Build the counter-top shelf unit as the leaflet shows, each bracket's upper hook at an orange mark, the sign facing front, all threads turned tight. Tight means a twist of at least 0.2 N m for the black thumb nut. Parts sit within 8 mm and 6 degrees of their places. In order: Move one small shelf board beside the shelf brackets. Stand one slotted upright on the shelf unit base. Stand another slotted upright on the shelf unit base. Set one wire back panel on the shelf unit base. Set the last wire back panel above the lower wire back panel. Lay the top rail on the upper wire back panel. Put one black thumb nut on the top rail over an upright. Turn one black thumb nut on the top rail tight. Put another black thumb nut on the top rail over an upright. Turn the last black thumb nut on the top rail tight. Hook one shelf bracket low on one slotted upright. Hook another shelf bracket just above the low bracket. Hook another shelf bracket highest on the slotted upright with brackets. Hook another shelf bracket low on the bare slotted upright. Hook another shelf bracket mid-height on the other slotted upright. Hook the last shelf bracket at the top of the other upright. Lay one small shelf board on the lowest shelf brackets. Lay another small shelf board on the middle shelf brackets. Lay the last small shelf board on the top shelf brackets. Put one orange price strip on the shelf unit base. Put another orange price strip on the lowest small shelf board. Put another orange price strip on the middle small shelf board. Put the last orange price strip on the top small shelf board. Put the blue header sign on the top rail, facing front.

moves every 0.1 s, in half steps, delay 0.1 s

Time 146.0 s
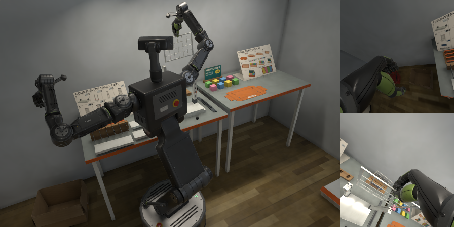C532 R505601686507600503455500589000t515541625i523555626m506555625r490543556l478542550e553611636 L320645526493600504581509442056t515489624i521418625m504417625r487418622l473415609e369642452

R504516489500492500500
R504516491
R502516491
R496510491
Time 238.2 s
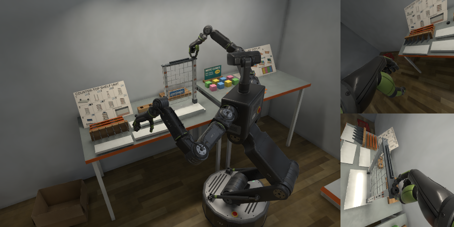C532 R537644694499600500402499519005t507534624i524563625m506545571r490542562l478541555e619641672 L452681509492600503592509463056t515489624i521418625m504417625r487418622l473415609e518677448

Rt511511496i494490496
Rt510512496i495489497
hold
Rt503499500i497501500
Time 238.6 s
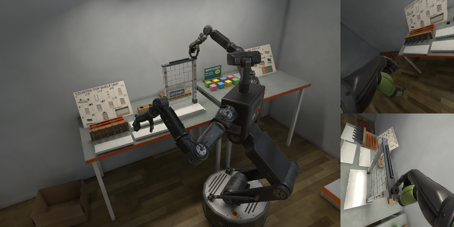C532 R537644694499600500402499519009t516531624i516565625m506545571r490542562l478541555e619641673 L452681509492600503592509463056t515489624i521418625m504417625r487418622l473415609e518677448

Rt502496500i499504500
Rt501495500i499505500
Rt497497500i503504500
Rt490500500i509501500
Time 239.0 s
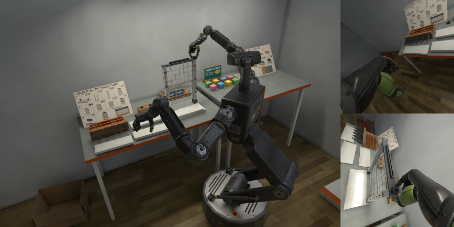C532 R537644694499600500402499519014t517527624i515569625m506545571r490542562l478541555e619641673 L452681509492600503592509463056t515489624i521418625m504417625r487418622l473415609e518677448

Rt484504500i514496500
Rt485507500i514493500
Rt492509499i508492499
Rt502511499i500490498
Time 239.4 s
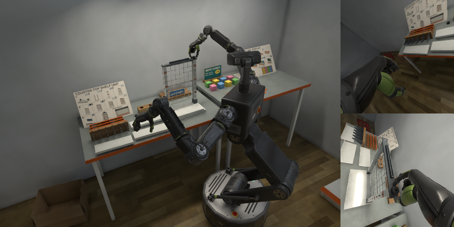C532 R537644694499600500402499519007t500532625i531564625m506545571r490542562l478541555e619641673 L452681509492600503592509463056t515489624i521418625m504417625r487418622l473415609e518677448

Rt509513498i494487497
Rt510512499i493488497
Rt510507499i494491497
Ri494492497
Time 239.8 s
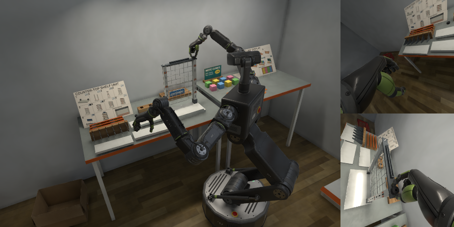C532 R537644694499600500402499519000t503538624i528560625m506545571r490542562l478541555e619641672 L452681509492600503592509463056t515489624i521418625m504417625r487418622l473415609e518677448

Rt511506498
Rt512508497i494492496
Rt513509497i494491496
Rt513510496i493491496
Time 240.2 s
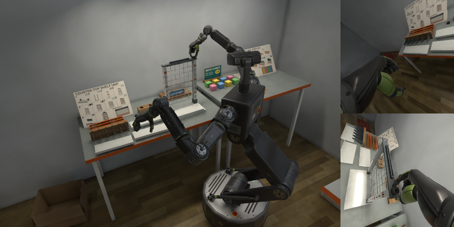C532 R537644694499600500402499519006t507533624i523563625m506545571r490542562l478541555e619641672 L452681509492600503592509463056t515489624i521418625m504417625r487418622l473415609e518677448

Rt512511496i494490496
Rt511513496
Ri498488497
Rt503498499i498502500
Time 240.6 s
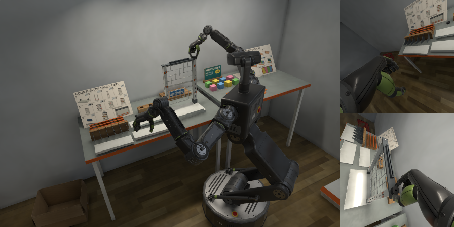C532 R537644694499600500402499519009t515531625i516565625m506545571r490542562l478541555e619641673 L452681509492600503592509463056t515489624i521418625m504417625r487418622l473415609e518677448

Rt501496499i498505500
Rt499496500i501505500
Rt493498500i507503500
Rt487502500i513498500
